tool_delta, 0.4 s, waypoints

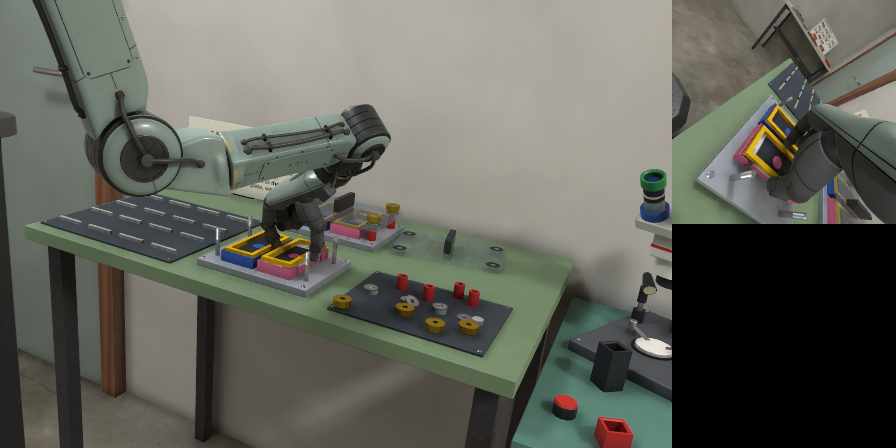R -40 389 1047, 11 97 23, -89 -1 46, 34, tips 19 20 148, 19 92 150, 8 53 76, -14 51 67. Camera 431, 3 31 95, 100 -8 0

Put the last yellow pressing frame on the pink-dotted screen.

R501498502500500500485t500505500i500494500m500501500r500499501
